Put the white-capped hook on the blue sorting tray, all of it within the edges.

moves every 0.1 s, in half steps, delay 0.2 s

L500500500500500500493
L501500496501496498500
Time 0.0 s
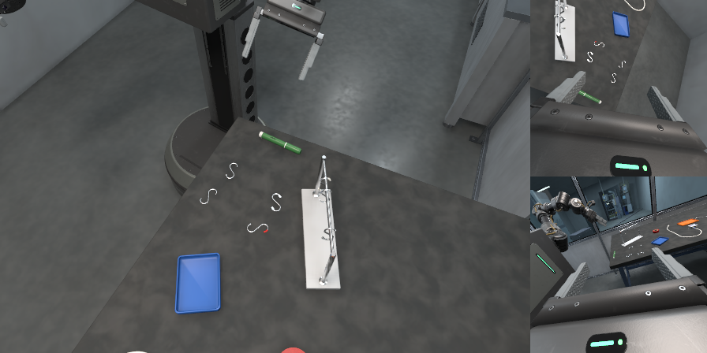C556 R367611446589507454454508412110e300647527 L505619400463573443407471523110e572567487

L504502491503490497487e480468489
L505506482506480492500e472448475
L508508475509472489493e469450448
R498500501 L508510471511466487500e473460425
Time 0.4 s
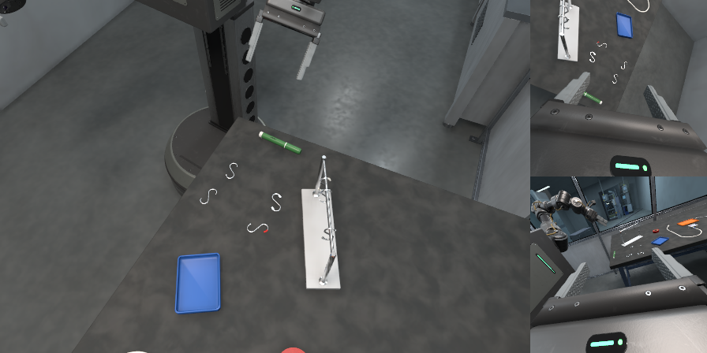C556 R367611446589507454454508412110e300647527 L506619398469576442405473515096e569561485

L510510468511466487493e469466417
L510510470509466487500e457458421
L510508470508466485492e451458420
L508508471506466486500e441456423
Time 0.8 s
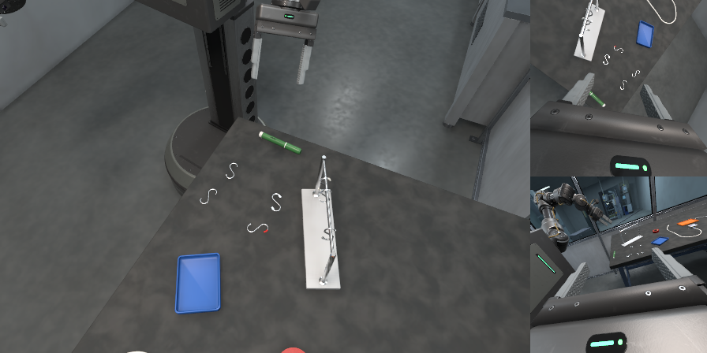C556 R367611446589507454454508412110e300647527 L508622392491582444402482490082e561552469

L508510469506466486493e439464422
L510510468506464486500e431464424
L508510469504464486493
L508510469504464486500
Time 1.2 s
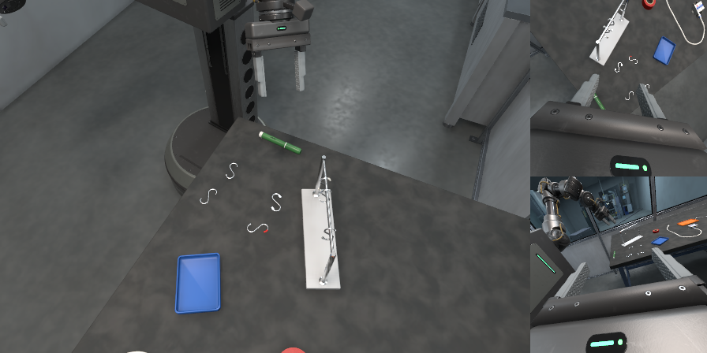C556 R367611446588507454454508412110e300647527 L510624385513585449407493464067e548544452

L508510471504466486493
L508510469503466487500
L507512467501466487493
L509514464501464487500
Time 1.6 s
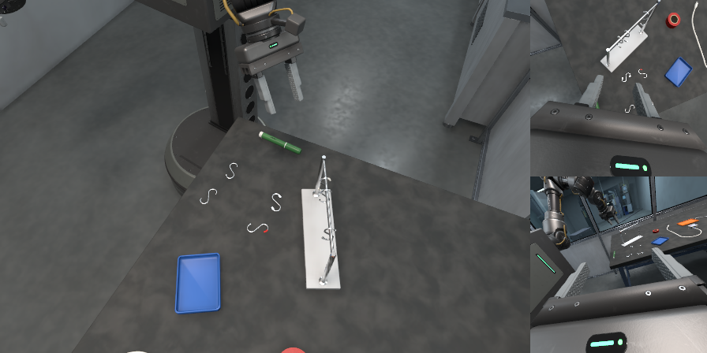C556 R367611446589507454454508412110e300647527 L511626379534584457419503441053e530537440

L507514465501464487493
L505514465499464488500
L505516465497464490493e438526441
L506518463495464491500e449538437
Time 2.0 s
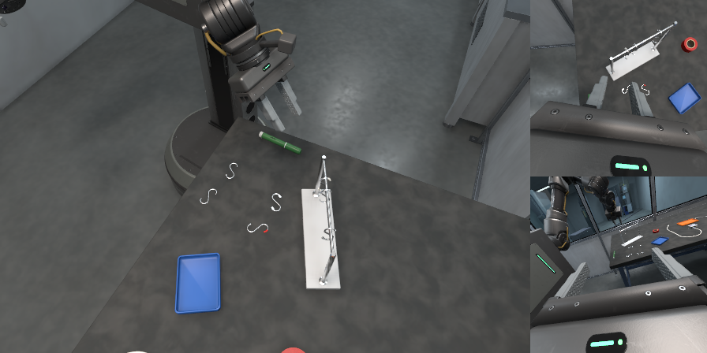C556 R367611446588507454454508412110e300647527 L513629371552580469438510422039e512538427

L508520462495464491493e456544440
L508524462494464493500e457546443
L506526463493464496493e460550447
L508528462491464496500e466550451
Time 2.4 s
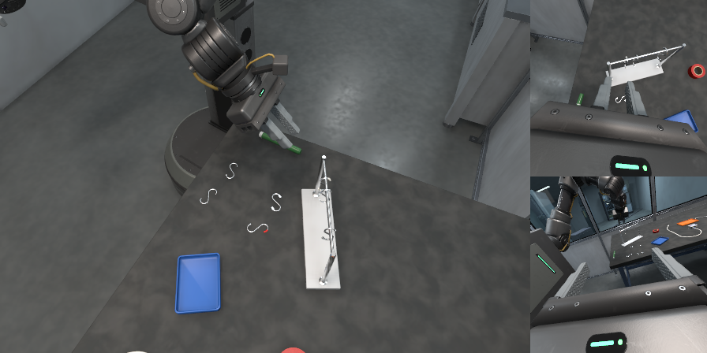C556 R367611446588507454454508412110e300647527 L514633363563576483462510408025e502547414

L513534465491464498500
L517536472492468500500
L518532483490474503500
L516524491490480503500e494518487
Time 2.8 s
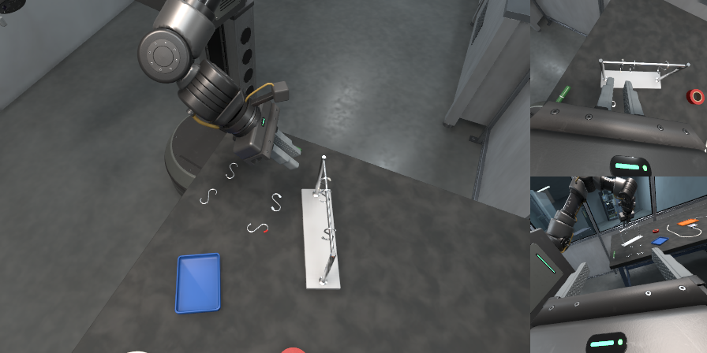C556 R367611446588507454453508412110e300647527 L516640356567574495487505401018e495557405

L513518496494486502500e492508494
L506510500497492503500e495504497
hold
L500500500
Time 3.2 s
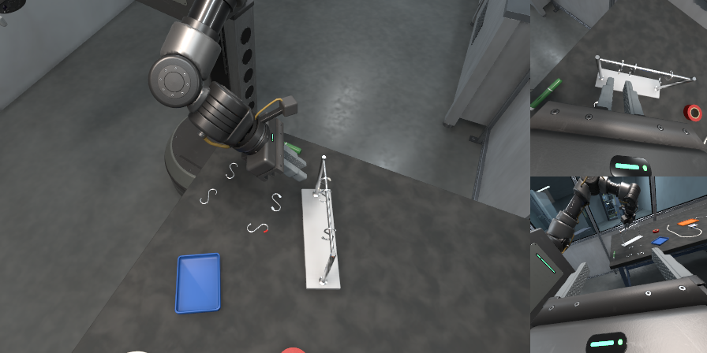C556 R367611446589507454454508412110e300647527 L519644355566575500499500400018e494560403

hold
hold
L508508500
L518524497
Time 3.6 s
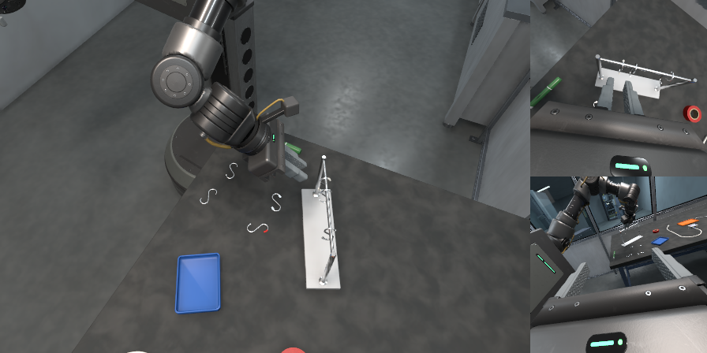C556 R367611446589507454454508412110e300647527 L519644355565576499499500400018e494560403

L530538496
L539546497
L539544497
L534536501
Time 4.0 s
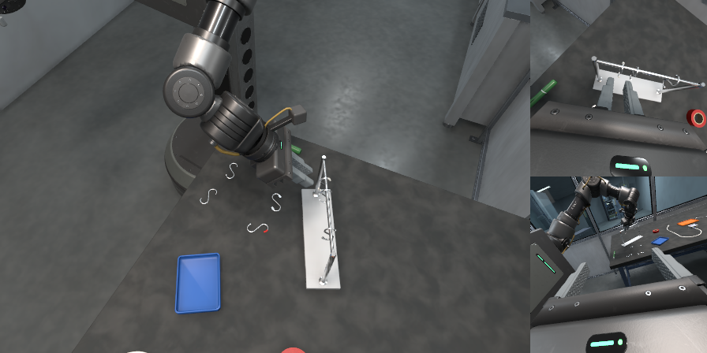C556 R367611446589507454454508412110e300647527 L525651354565576499499500400018e498564401

L523526500
L515518502
L508510500
hold
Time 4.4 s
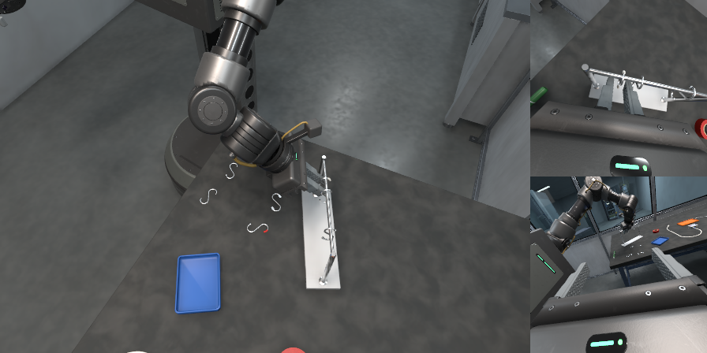C556 R367611446589507454454508412110e300647527 L530658354565576499499500400018e502568399

hold
L500498500500500500482
hold
hold
hold
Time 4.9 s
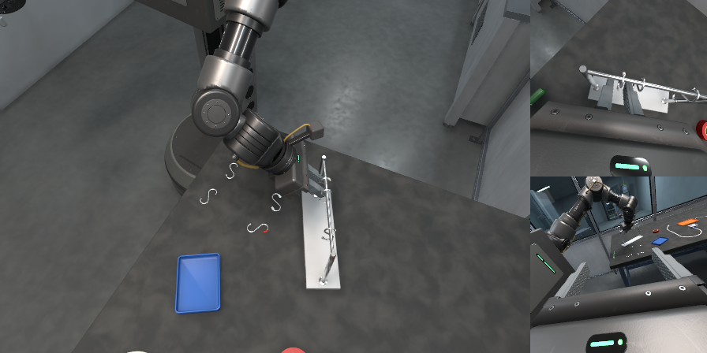C556 R367611446589507454454508412110e300647527 L531658354565576499499500400011e502568399

hold
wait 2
L501494502
L501490502
L498488501
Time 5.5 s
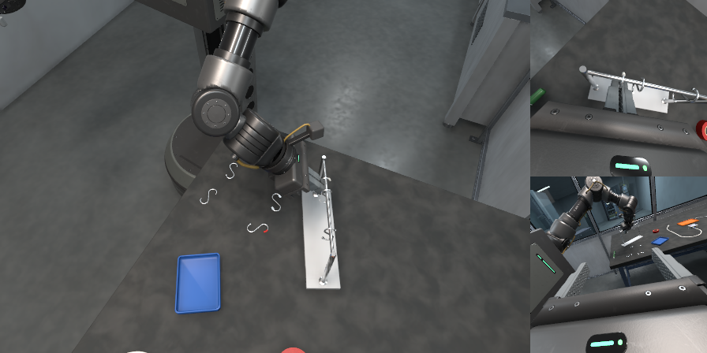C556 R367611446589507454454508412110e300647527 L531658354565576499499500400003e502568399

L496488501
L494490500
L492492500
L490492501
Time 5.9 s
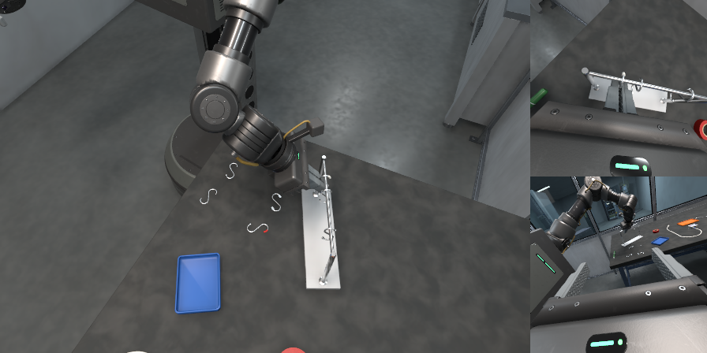C556 R367611446589507454454508412110e300647527 L530656354565576499499500400003e502566400

L490492501
L490494501
L489496499
L490496501
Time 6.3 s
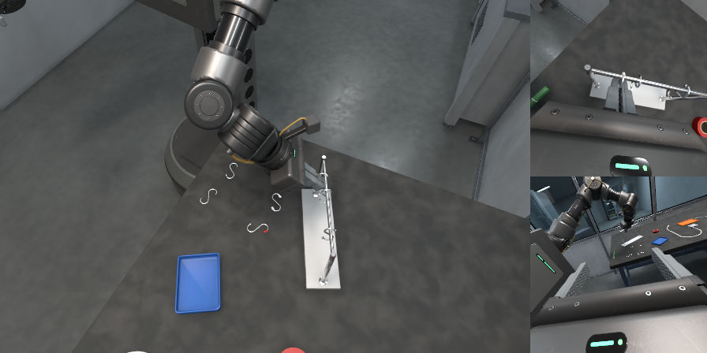C556 R367611446589507454454508412110e300647527 L528654354565576499499500400003e500565400

L494498500
hold
hold
L498500501
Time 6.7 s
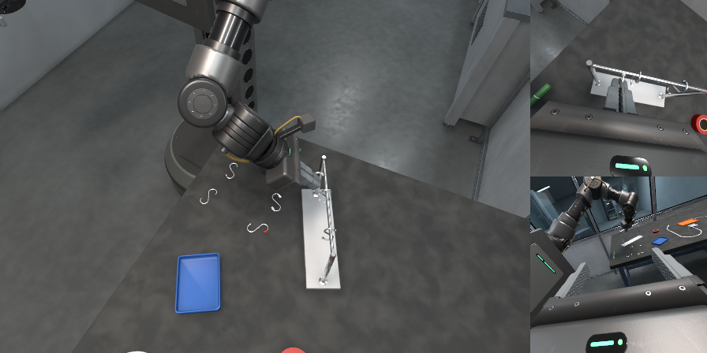C556 R367611446589507454454508412110e300647527 L527654354565576499499500400003e499565400

L482496501
L467494501500502500500
L459496495500512500500
L457502489502522501500
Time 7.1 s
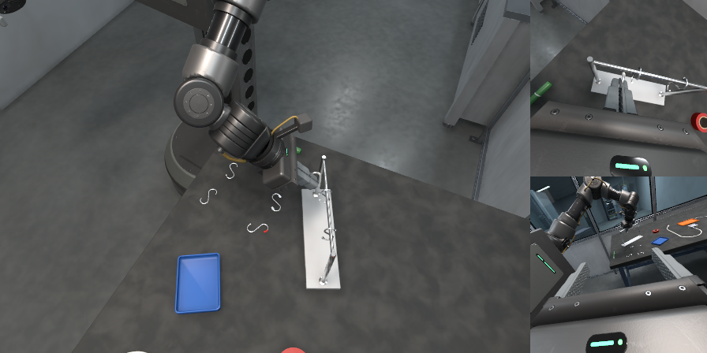C556 R367611446589507454454508412110e300647527 L523653354565576499498500400003e497565400

L453506480503530503500
L449506475504536505500
L446508469502538508500
L445510468502538506500e510504497
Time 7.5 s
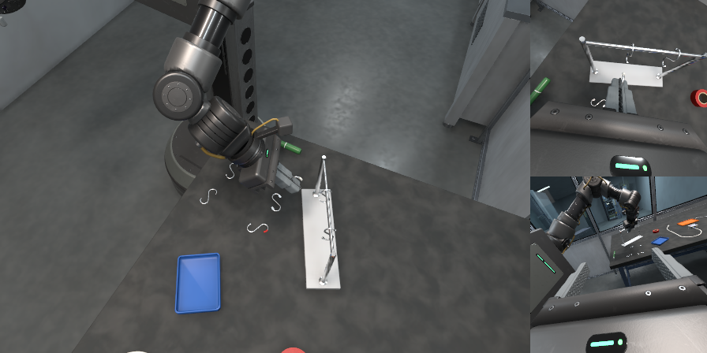C556 R367611446589507454454508412110e300647527 L513654350562577487478502402003e493563401

L447510467502538506500e511508495
L449512466502538506500e513510494
L447514465502540506500e513514494
L445514468504540505500e511514495
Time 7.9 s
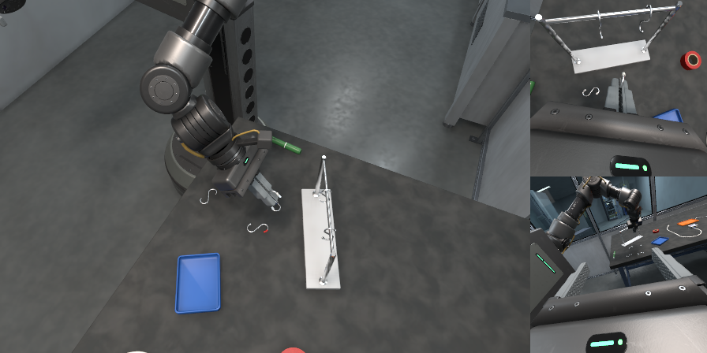C556 R367611446589507454454508412110e300647527 L502656343553580473452502412003e495564400

L447514467504538505500e515516494
L447514467502538506500e518520491
L447516467502538506500e522526490
L447518467502540506500e520524490
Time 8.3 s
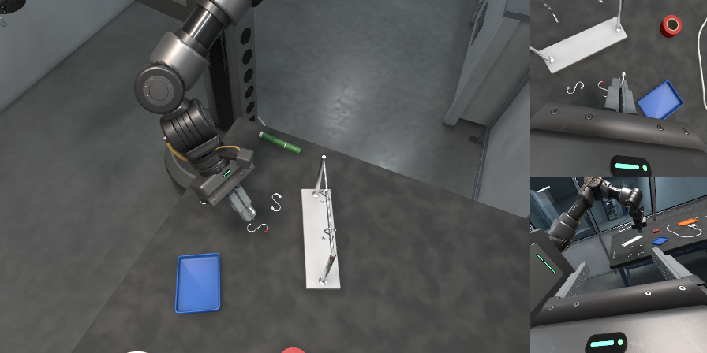C556 R367611446589507454454508412110e300647527 L490659336541582461429502429003e497568399

L449518466502538506500e510518493
L450520468502538506500
L448522469502538506500
L448522471502538506500
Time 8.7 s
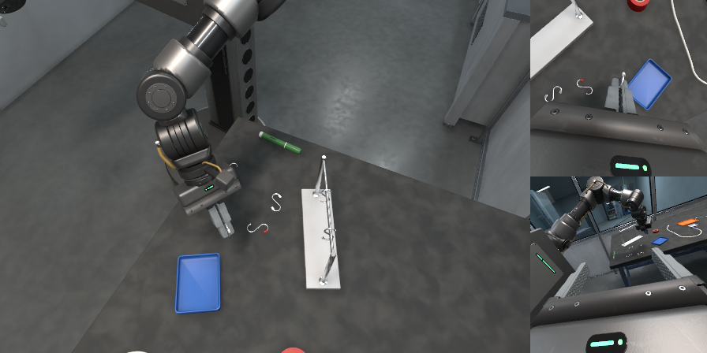C556 R367612446589507454454508412110e300647527 L479663329526584453412500452003e499572397

L450526470504540507500
L453530472504540507500
L456536475502540506500
L459538478502538506500
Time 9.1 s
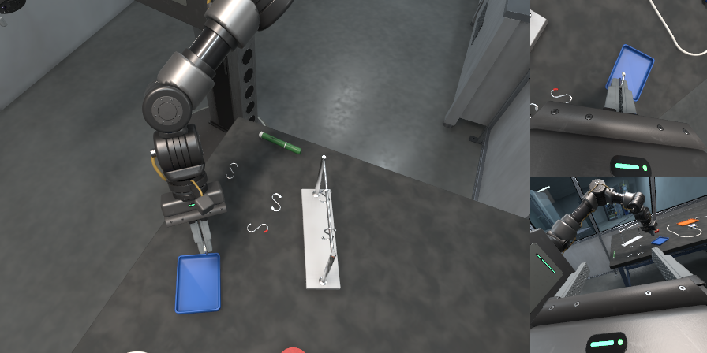C556 R367611446589507454454508412110e300647527 L469669323508586450402497479003e499576395

L468536484502532506500
L478534489502528506500
L488528495501520504500
L496520499501514502500
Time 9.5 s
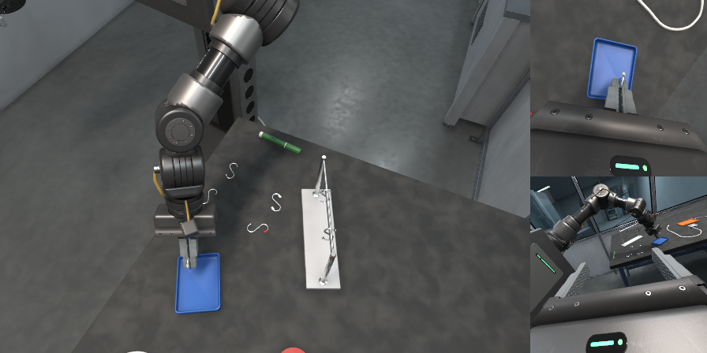C556 R367611446589507454454508412110e300647527 L461676319493587451400494503003e500582393

L498510501
L501504502
hold
hold
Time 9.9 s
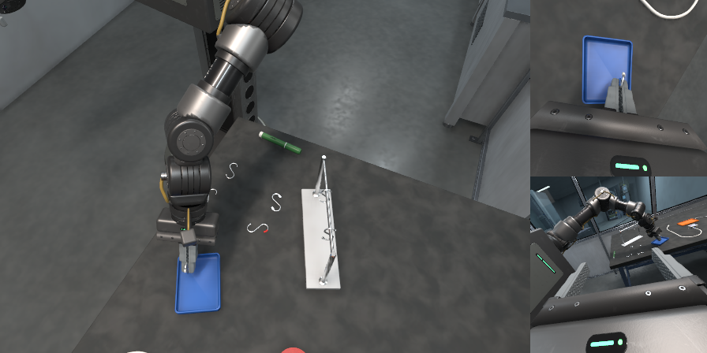C556 R367611446589507454454508412110e300647527 L461679319489587452401493509003e501584393

hold
L500504500
L501508502
L499512502
L499512502
L498510501
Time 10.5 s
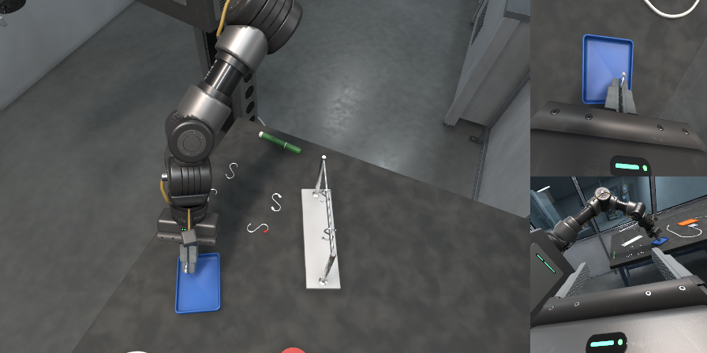C556 R367611446589507454454508412110e300647527 L461681319490587452401493509003e501585392

L500510500
L500510500
L501508502
L501508502
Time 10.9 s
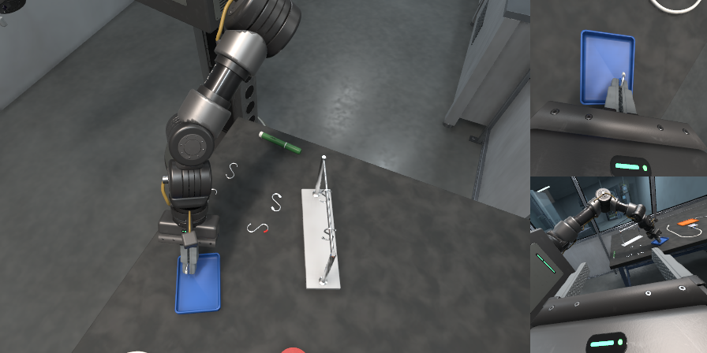C556 R367611446589507454454508412110e300647527 L461683319490587452401493509003e500586392

L500500500
hold
hold
hold
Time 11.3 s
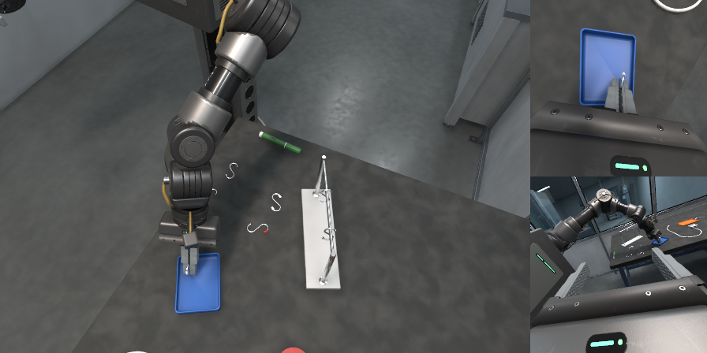C556 R367611446589507454454508412110e300647527 L461684319490587452401493509003e500586392

hold
hold
L501500502500500500510
hold
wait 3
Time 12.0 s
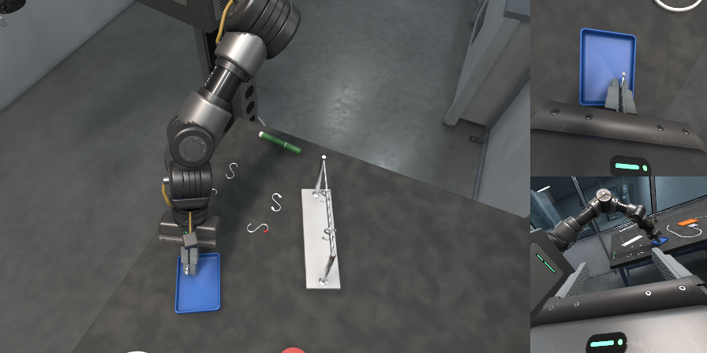C556 R367611446589507454454508412110e300647527 L461684319490587452401493509012e500586392

L500496500
L501494502502500499509
L501482504
L502468508500500500523
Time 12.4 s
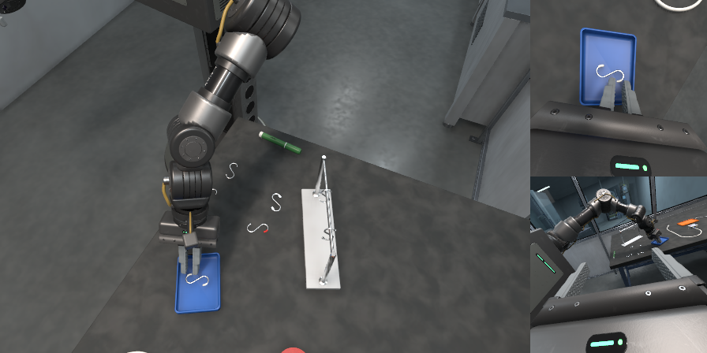C556 R367611446589507454454508412110e300647527 L461683319490587452401493509020e500586392

L504446513
L503426520500500500529
L504418522
L503422520500500500511
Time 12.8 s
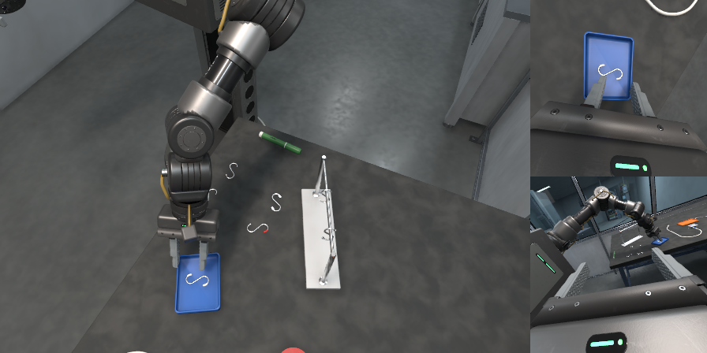C556 R367611446589507454454508412110e300647527 L461675321490587452401493509052e504578395

L502440516
L503458510
L502478506
L501490502
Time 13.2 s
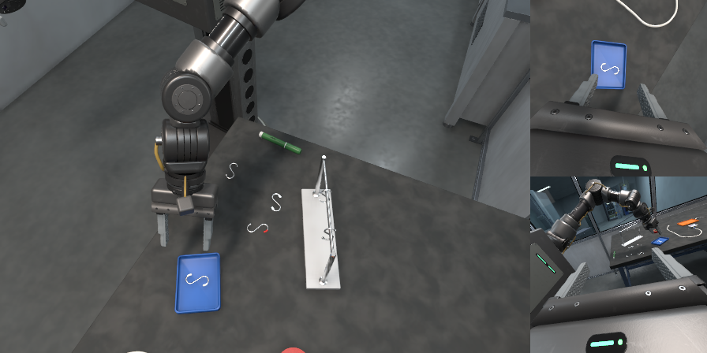C556 R367611446589507454454508412110e300647527 L462660325489587452401493509070e507570399

L500498500
hold
hold
hold
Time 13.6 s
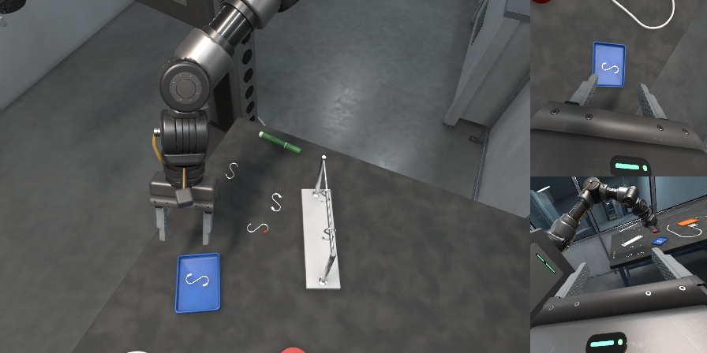C556 R367611446589507454454508412110e300647527 L462658326490587452401493509070e507569400

hold
hold
hold
hold
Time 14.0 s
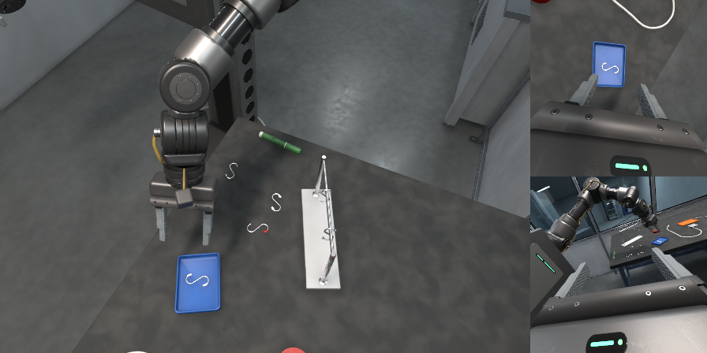C556 R367611446589507454454508412110e300647527 L462658326490587452401493509070e507569400

hold
hold
hold
hold
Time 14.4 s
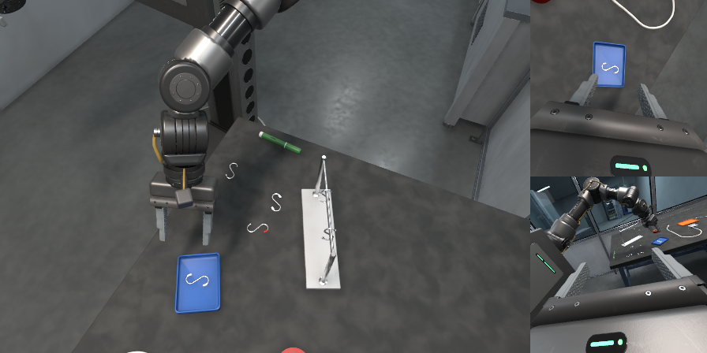C556 R367611446589507454454508412110e300647527 L462658326490587452401493509070e507569400

done
